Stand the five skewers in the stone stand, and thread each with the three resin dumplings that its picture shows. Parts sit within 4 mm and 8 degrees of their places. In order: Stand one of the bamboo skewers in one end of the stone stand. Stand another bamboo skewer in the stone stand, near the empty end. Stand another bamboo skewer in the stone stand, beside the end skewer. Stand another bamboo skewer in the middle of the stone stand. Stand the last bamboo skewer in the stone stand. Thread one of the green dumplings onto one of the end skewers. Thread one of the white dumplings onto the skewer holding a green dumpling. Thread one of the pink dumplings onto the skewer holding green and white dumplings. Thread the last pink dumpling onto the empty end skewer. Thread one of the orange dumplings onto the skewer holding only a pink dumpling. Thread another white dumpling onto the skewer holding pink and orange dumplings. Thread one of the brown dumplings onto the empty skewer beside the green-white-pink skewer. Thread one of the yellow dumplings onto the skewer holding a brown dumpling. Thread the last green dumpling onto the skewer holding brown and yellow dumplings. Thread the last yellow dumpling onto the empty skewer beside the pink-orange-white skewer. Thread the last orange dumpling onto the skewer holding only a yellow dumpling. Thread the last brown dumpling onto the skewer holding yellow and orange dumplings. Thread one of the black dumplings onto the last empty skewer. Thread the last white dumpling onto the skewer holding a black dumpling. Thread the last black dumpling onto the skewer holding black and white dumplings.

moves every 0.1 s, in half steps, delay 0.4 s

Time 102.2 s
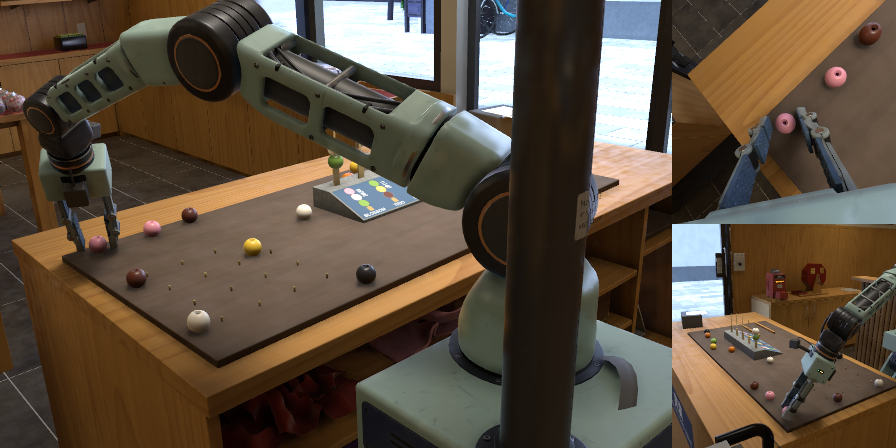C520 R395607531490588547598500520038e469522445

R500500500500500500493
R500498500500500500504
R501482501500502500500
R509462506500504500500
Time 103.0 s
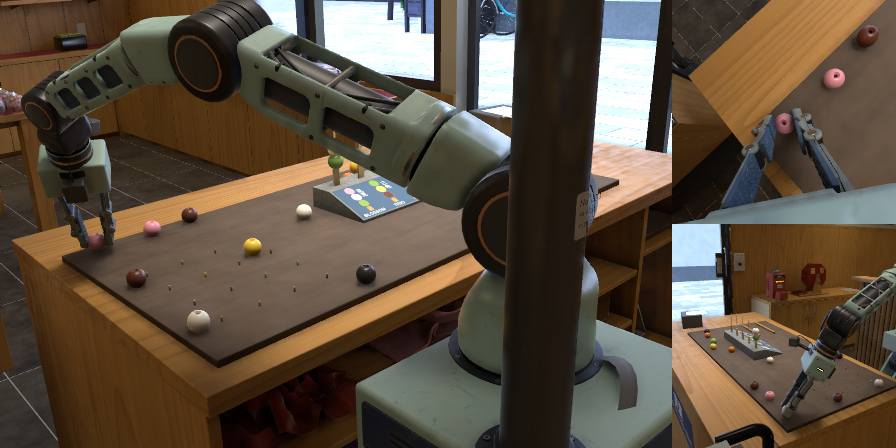C520 R395604531491588547598500519028e470522446

R588464547500522500500
R591466547499522499500
R591472544499520499500
R594474544500522500500
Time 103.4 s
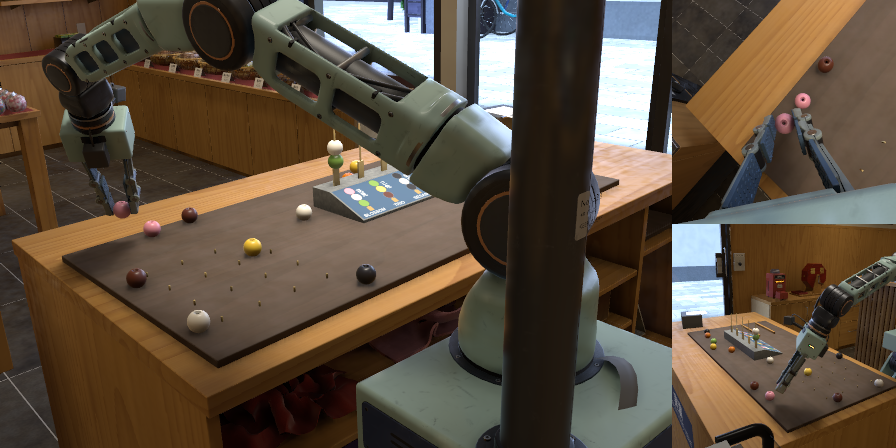C520 R408593538496587548600500507028e474514446

R594474541501522499500
R595476540500520497500
R597476541500520500500
R595474540500520500500
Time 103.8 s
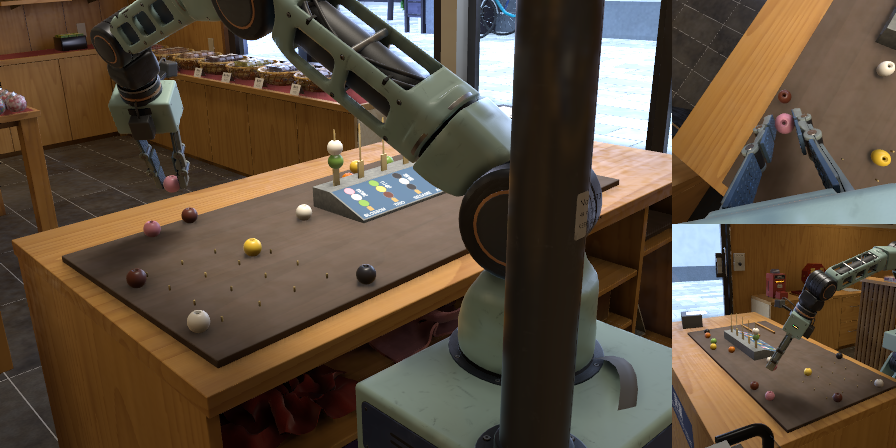C520 R428586548504588548600500491028e481507449

R597470538501520499500
R593472537500520500500
R591470538500520500500
R591466541499518499500
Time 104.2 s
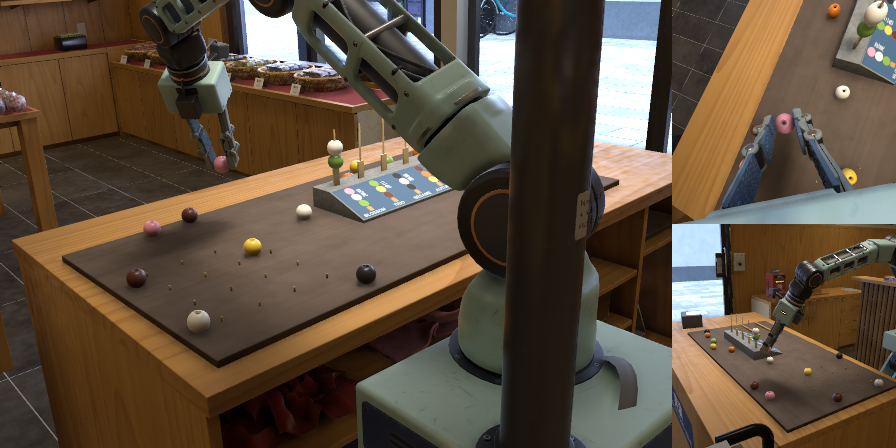C520 R449580557511588547597500476028e488502451

R591464541500518497500
R590464542501518499500
R583468541500518500500
R577474538500516500500
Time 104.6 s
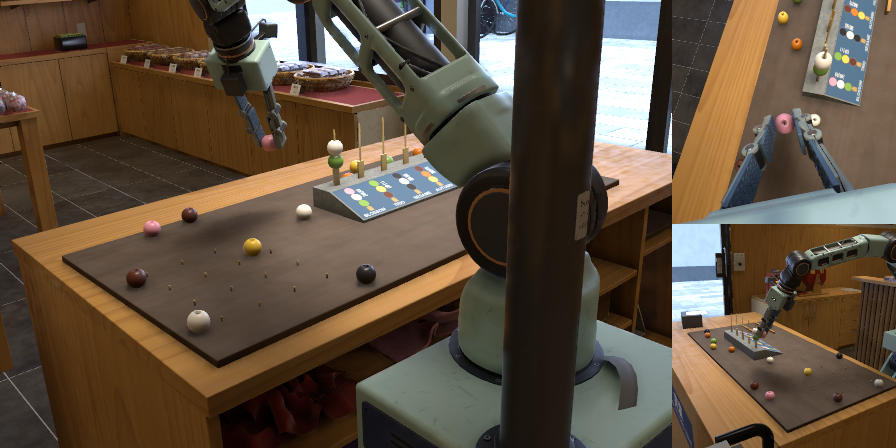C520 R470574565518588545592500462028e494499455

R558488529501512499500
R534498516501510499500
R516502507
R506500503
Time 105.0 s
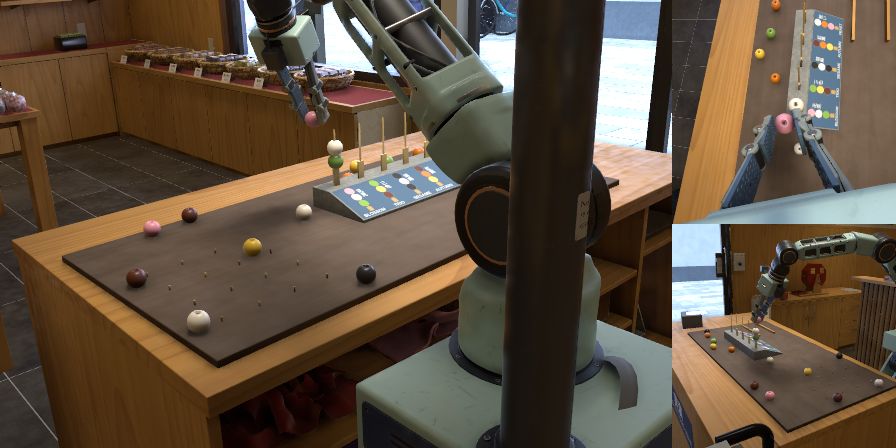C520 R489566574524588541586500450028e501499461

R500498500
hold
hold
R500506500
